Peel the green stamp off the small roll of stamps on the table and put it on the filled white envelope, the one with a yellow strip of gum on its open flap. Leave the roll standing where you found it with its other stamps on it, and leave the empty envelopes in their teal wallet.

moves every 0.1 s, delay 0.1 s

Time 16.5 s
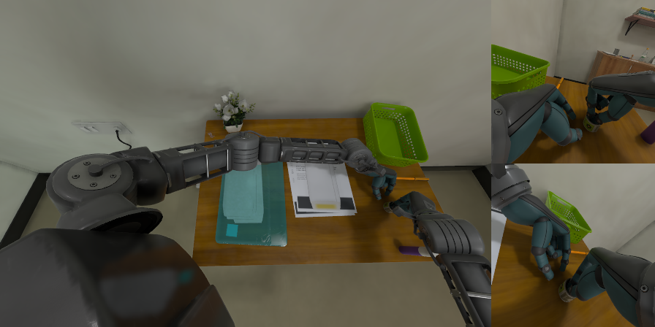C565 R629646275506600507567491573000t513539625i517548624m506544570r490541563e592583165 L624645284526571434407500464011t515472624i516435625m506457574r490460566e498608307

R499505499t502502499i500501500m500500502
Rt502503499m500500502 L499500500500501500500
Rr500500501
Rt502504499i500501500
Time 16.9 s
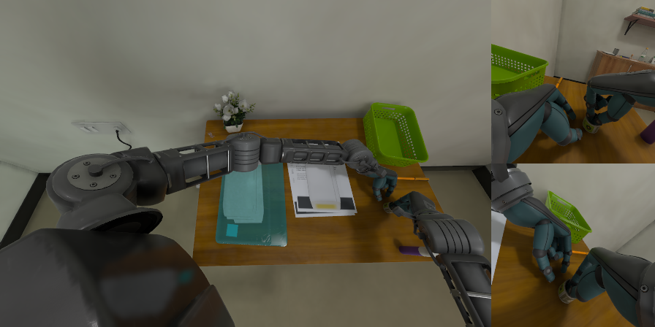C565 R629646275506600507567491573000t513539624i517547624m506544573r490540565e592583165 L624645284525571434407500464011t515472624i516435625m506457574r490460566e498608307

hold
L500501499500499500500
L500501497
L501501492500498500500
L502502487500498500500
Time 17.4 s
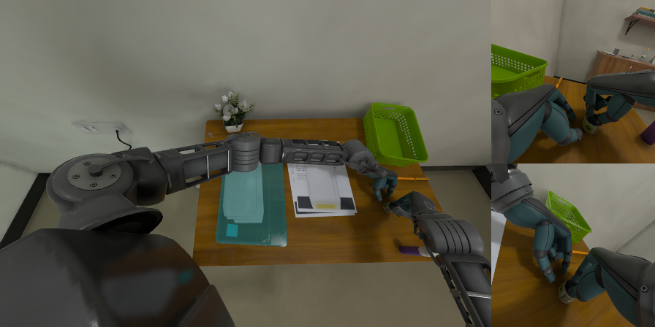C565 R629646275506600507567491573000t513539625i518547624m506544573r490540565e592583165 L624645283526571434407500463011t515472624i516435625m506457574r490460566e498608307

L502502486500498500500
R499505498 L501502491
L500501496500499500500
hold
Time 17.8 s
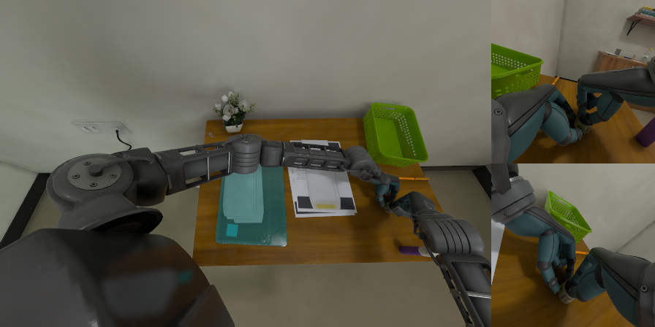C565 R629646275506600507567491573000t513539625i518547624m506544573r490540565e592583165 L625646279528571435408500461011t515472624i516435625m506457574r490460566e499608306

hold
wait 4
L498500499
L497500499
L496501499
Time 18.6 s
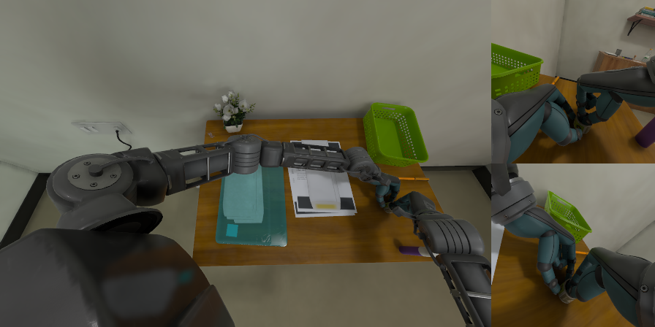C565 R629646275506600507567491573000t513539625i518547624m506544573r490540565e592583165 L625646279528571435408500461011t515472624i515434625m506457574r490460566e498609306

L495501499
L495500499
L495500499
L496501499
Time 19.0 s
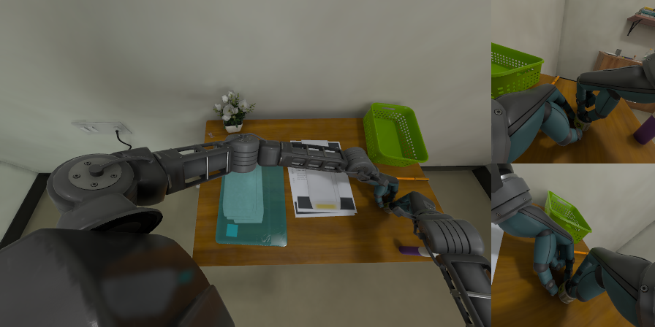C565 R629646275506600507567491574000t513539625i518547624m506544573r490540565e592583165 L623646279528571435408500460012t515472624i515433626m506456575r490460566e496609308

L497501499i500503500
hold
hold
Li500504499
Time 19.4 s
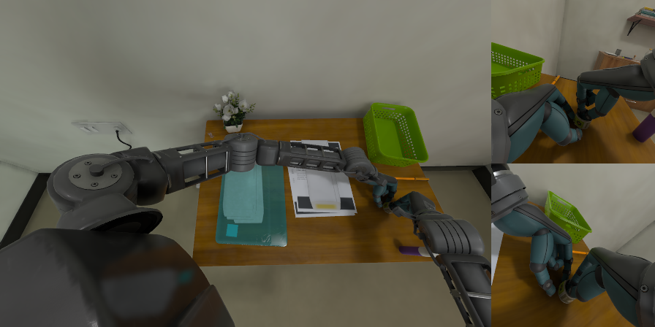C565 R629646275506600507567491574000t513538625i518547624m506544573r490540565e592583165 L623646279528571435408500461012t515472624i515434626m506457574r490460566e496610308

L499500501t500498500i500505499r500500499
L500500502t500494499i501509498m500500498r500500498
L501500504t500493499i501509498m500500497r500500497
L505500503500500501500t500493498i501508498m500500497r500500497
L507500501t501493498i501506498m500500497r500500497
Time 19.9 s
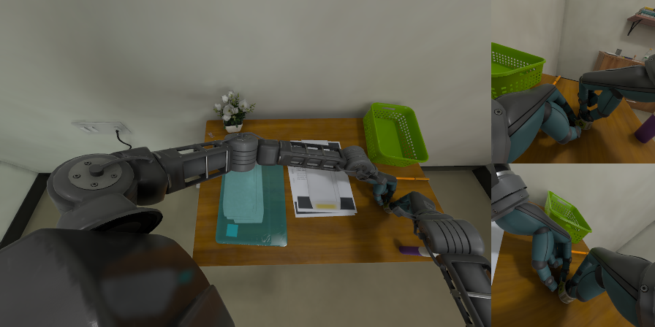C565 R629646275506600507567491574000t513539625i518547624m506544573r490540565e592583165 L624646280528571435408500461000t515465623i516443624m506457572r490460563e497609307

L506500499t500505502i499494502m500500502r500500503
R498505499 L503501497m500500502
L500500496t500507502i499492502r500500503
L499500497i500497500m500500502
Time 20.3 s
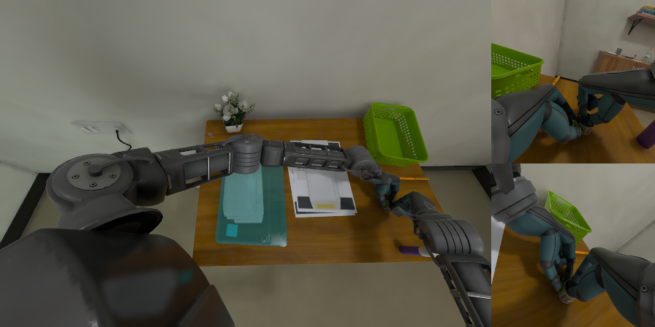C565 R629646275506600507567491573000t513539625i518547624m506544573r490540565e592583165 L626646279528571435408500461008t515470625i515437626m506457573r490460566e499608306

Li500499500
L499501499t500499500
Lt500499500
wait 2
Li500501500
hold
Lt500499499
hold
L499501499i499501499
hold
Lt500496500i500501500
L498501500i500499500
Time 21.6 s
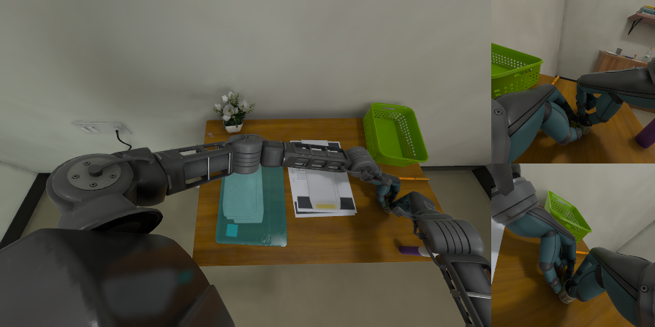C565 R629646275506600507567491573000t513539625i518547624m506544573r490540565e592583165 L626646279528571435408500461008t515469624i515437625m506457575r490460566e499608306

L497501501
L497501501t500496500
L497500501t500496500
L497501501i500499500
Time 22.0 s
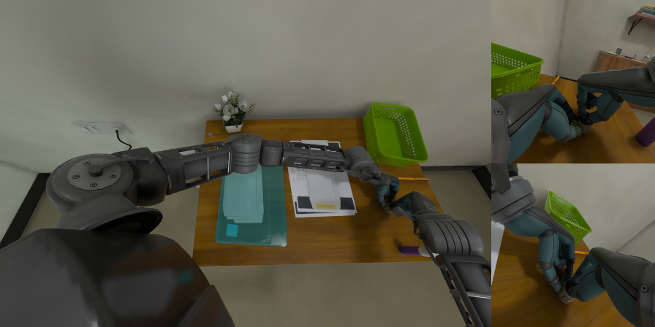C565 R629646275506600507567491573000t513539625i518547624m506544573r490540565e592583165 L625646279528571435408500461003t515464624i515436625m506457575r490460566e498608307

L497501501t500496500
Lt500496500
L498500501i500499500
Lt500496500
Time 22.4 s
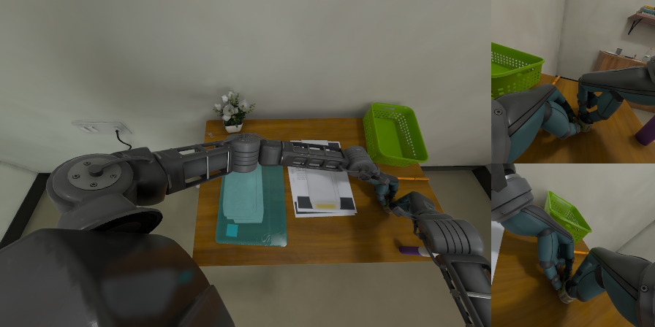C565 R629646275506600507567491573000t513539625i518547624m506544573r490540565e592583165 L624646279528571435408500461000t515460624i515436625m506457575r490460566e498608307

Lt500496500
Lt500496500i500499500
L498501500t500495500
hold
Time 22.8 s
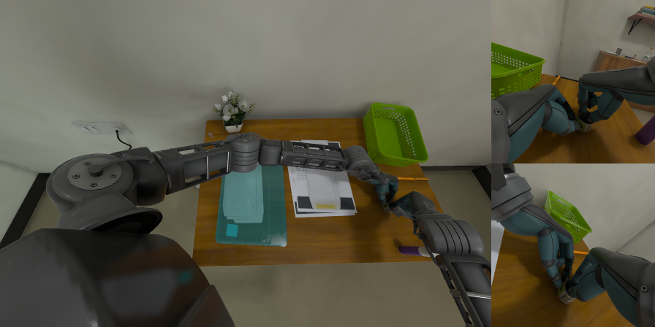C565 R629646275506600507567491573000t513539625i518547624m506544573r490540565e592583165 L624646280528571435408500461000t515456625i516435625m506457575r490460566e497609307

Li499499500
Lt500496498i500506499m500500499r500500499
Lt500499500i500503500r500499500
Li500503500r500500501
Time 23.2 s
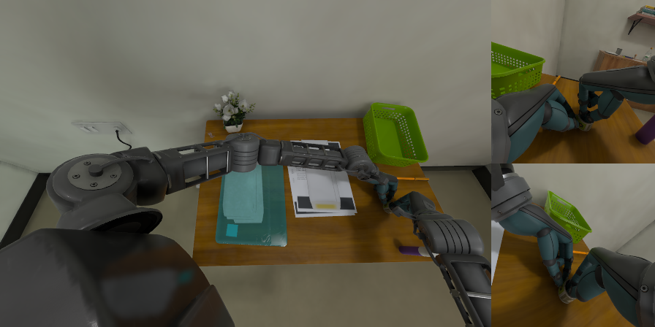C565 R629646275506600507567491573000t513539625i518547624m506544573r490540565e592583165 L624646280527571435408500461000t515452624i515438625m506457574r490460566e497609307

Li500502501r500500501
L499500499i500503501m500500501
L498500499i500504500
L498500498i501507500
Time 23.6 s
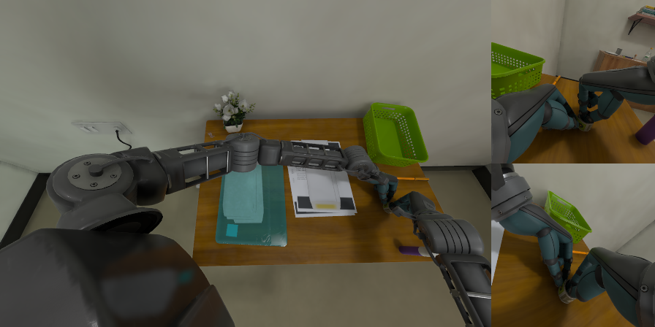C565 R629646275506600507567491573000t513539625i518547624m506544573r490540565e592583165 L624646280528571435408500461000t514454625i515439626m506456574r490460566e497609308

L498501498i501507500
L498501498i501507500
L498501498500501500500i501509498
L498501497i502510497
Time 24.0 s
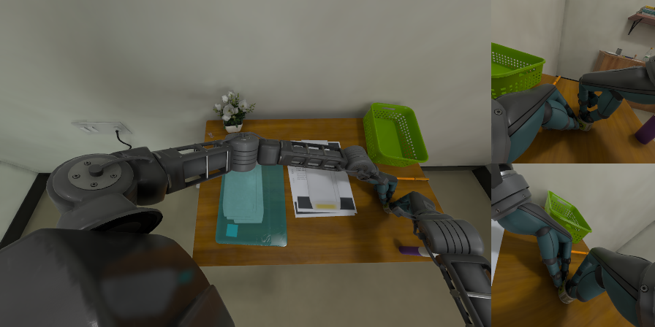C565 R629646275506600507567491573000t513538625i518547624m506544573r490540565e592583165 L623646280527571435408500461000t515455625i516444627m506456574r490460566e497609308

Lt501494498r500500499
L498501497t501487495i502515495m500500498r500500497
R499505499 Lt502480493i503521492m500500497
Lt502480492i504522491m500500497r500500497
Lm500500497r500500497
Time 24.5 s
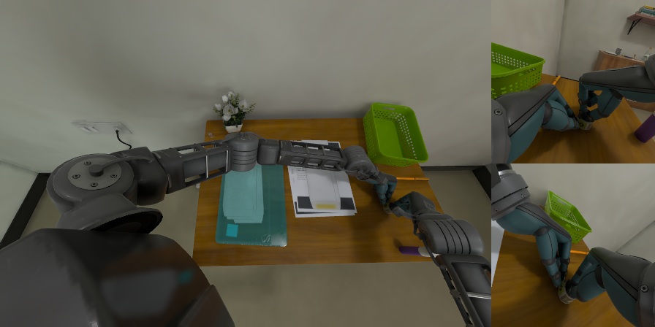C565 R629646275506600507567491573000t512538625i518546624m506544573r490540565e592583165 L623646280527571435408500461000t515453625i520445627m506456572r490460564e496609308

Lm500500497r500500497
Lm500500497r500500497
Lm500500497r500499497
Lt504481493m500500497r500499497
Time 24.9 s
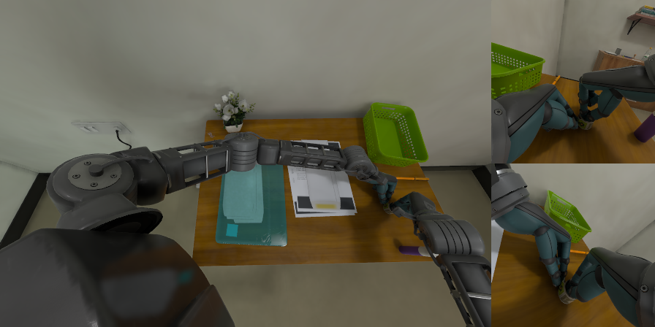C565 R629646275506600507567491573000t512538625i518546624m506544573r490540565e592583165 L623646279527571435408500461000t513454625i517445626m506455568r490459558e496609308

Lm500500497r500499497
Lm500500497r500499498
Lm500500497
Lm500500497r500499499
Lr500499499
Lm500500498
Lm500500498
hold
Lm500501498
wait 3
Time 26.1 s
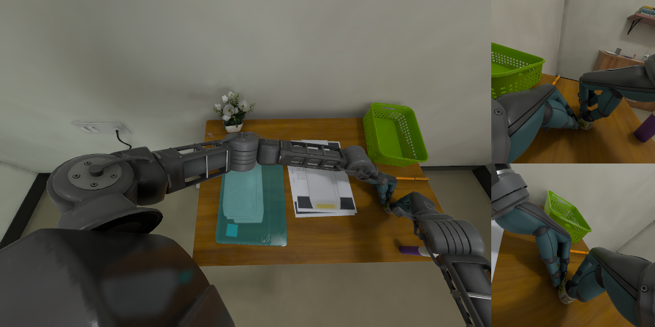C565 R629646275506600507567491573000t512538625i518546624m506544573r490540565e592583165 L623646279527571435408500461000t513454625i517446626m506454564r490457556e496609308

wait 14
L499500500
L498500502t503487495i502516494m500501501r500501502
L498500503t503502499i500503498m500501504r500501505
L499501503t502513500i498489500m500501506r500502509
L501501501t502516500i499488500m500501508r500502508
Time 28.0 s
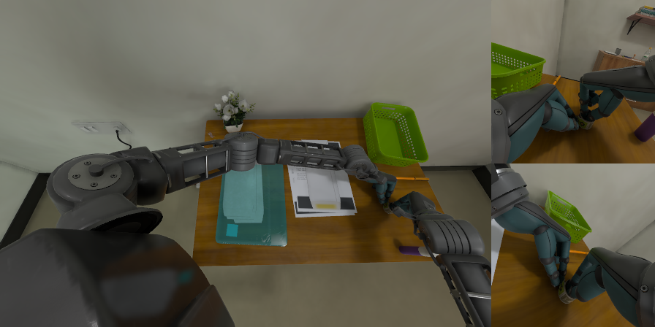C565 R629646275506600507567491573000t513538625i518546624m506544573r490540565e592583165 L623646280527571435408500461000t515461625i516441626m506456569r490459563e496609309

L502500500i499491500m500501506r500501505
L503500499
L503501498m500500502
L503500497i500499500
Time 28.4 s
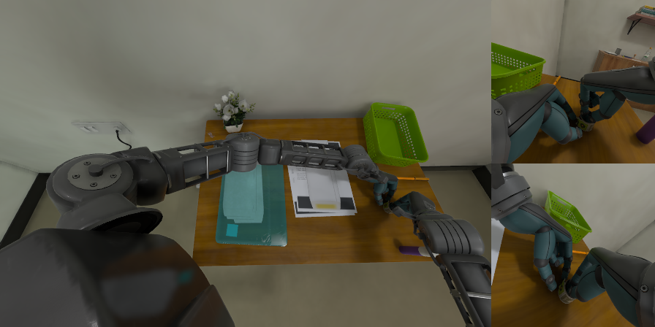C565 R629646275506600507567491573000t513538625i518547624m506544573r490540565e592583165 L624646280527571435408500461010t515471625i515436626m506456574r490460566e498608307

L502500498
L501501499
L501501499
L500500499
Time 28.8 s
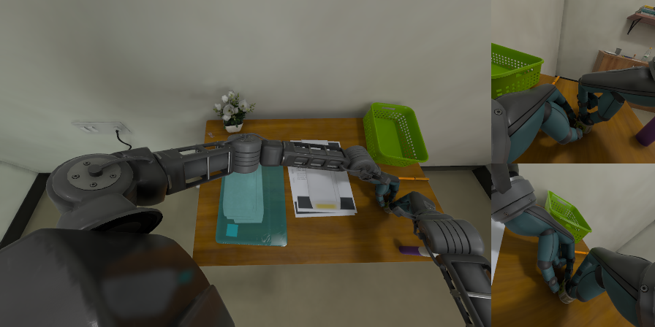C565 R629646275506600507567491573000t513538625i518547624m506544573r490540565e592583165 L625646279527571435408500461011t515471625i515435626m506456575r490460566e499608306

hold
hold
L499498500
L498496499
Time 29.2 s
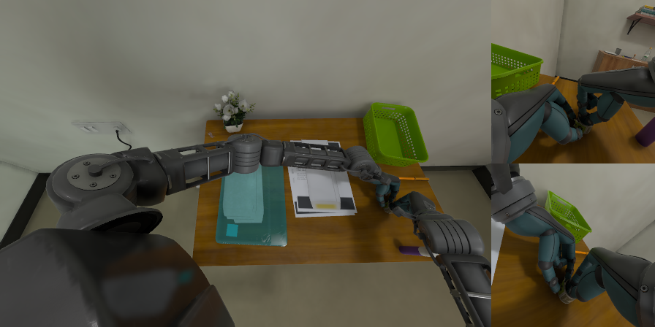C565 R629646275506600507567491573000t513538625i518547624m506544573r490540565e592583165 L625646279527571435408500461011t515471625i515435626m506456575r490460566e499608306

L497495499
L497496500
L496498500
L496499500
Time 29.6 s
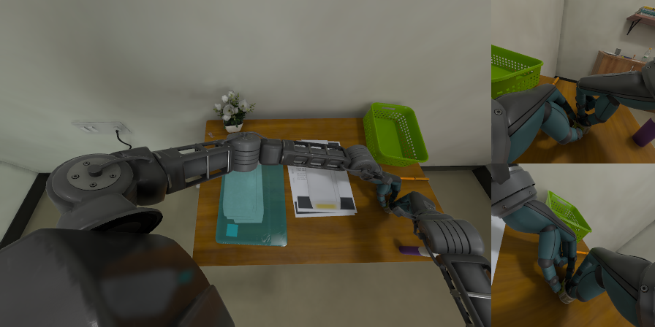C565 R629646275506600507567491573000t513538625i518547624m506544573r490540565e592583165 L624644279527571435408500461011t515471625i515435626m506456575r490460566e498608308

L495500500
L495500500
L495501499
L496501499
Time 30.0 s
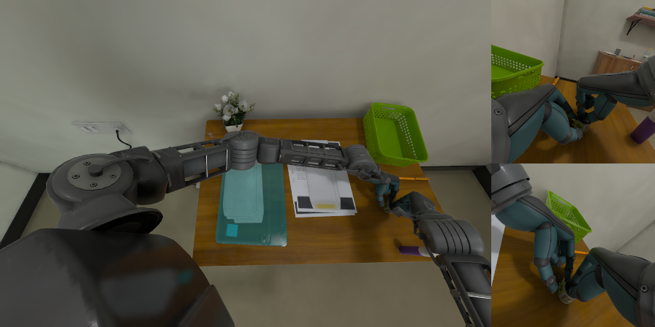C565 R629646275506600507567491573000t513538625i518547624m506544573r490540565e592583165 L622644279527571435408500461011t515471625i515434626m506456575r490460566e496608309

L497501500
hold
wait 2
Lt500493500i500506500
hold
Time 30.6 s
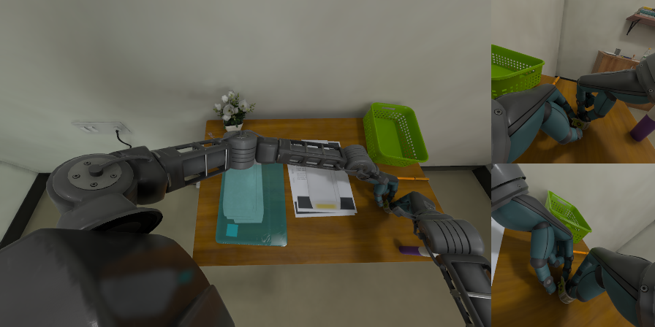C565 R629646275506600507567491573000t513538625i518547624m506544573r490540565e592583165 L622644279527571435408500461011t515471625i515435626m506456575r490460566e495609310

Li501507499
Lt500494498i501508498m500500499
L500501499t500499499i501504499m500501500
hold
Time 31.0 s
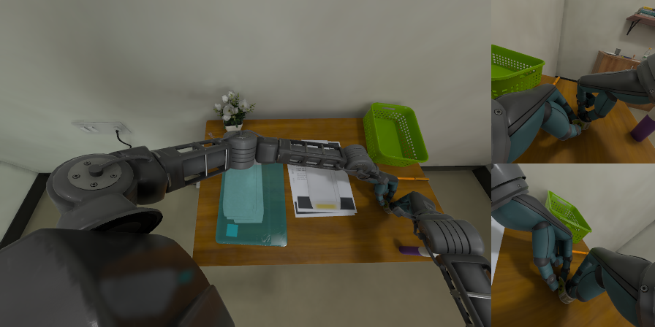C565 R629646275506600507567491573000t513538625i518546624m506544573r490540565e592583165 L622644279527571435408500461000t515462624i516442625m506456574r490460566e496609310

Li500501500
L500501499
Lm500499500
Li500500501
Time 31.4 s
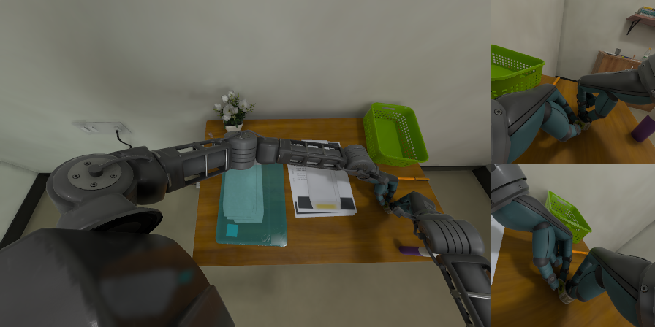C565 R629646275506600507567491573000t513538625i518546624m506544573r490540565e592583165 L622644279527571435408500461000t515464624i516444625m506457575r490460566e496609309

Li500499501
L500501498
Li500498500
hold
Li500497500
L499501498500497500500
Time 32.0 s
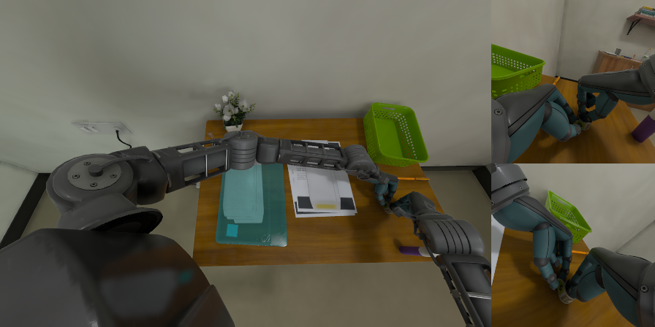C565 R629646275506600507567491573000t513538625i518546624m506544573r490540565e592583165 L622644279527571435408500461000t515464624i516444625m506456575r490460566e496609309

L499501497500491500500i500497501
L498501496500486500500i499497501
L498501496500485500500i499497501
L499501497500488500500
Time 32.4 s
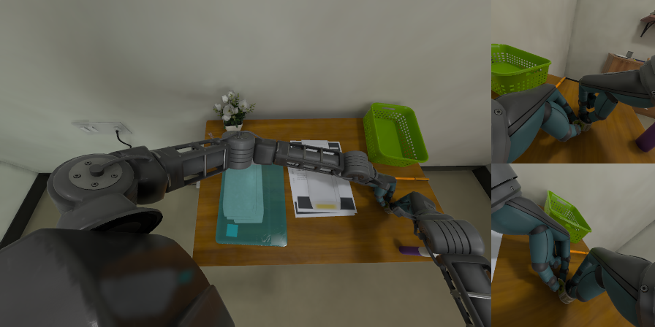C565 R629646275506600507567491573000t513538625i518547624m506544573r490540565e592583165 L622644278538571441416500446000t515464624i516441626m506456575r490460566e493611310

hold
L499500500500498500500
hold
L499500500i500501500
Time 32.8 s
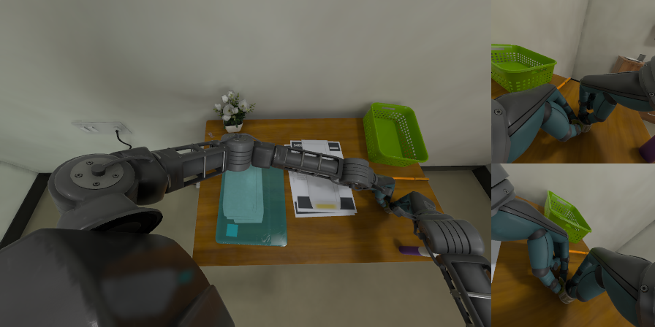C565 R629646275506600507567491573000t513538625i518547624m506544573r490540565e592583165 L622644278541571443419500441000t515464624i516441626m506456575r490460566e493612310

hold
hold
hold
Li500501499
Li500502499
hold
hold
hold
hold
hold
Li500502500
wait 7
Li500501499
hold
hold
hold
hold
hold
Lt500497500i501504500
hold
Lt500497500i501505500
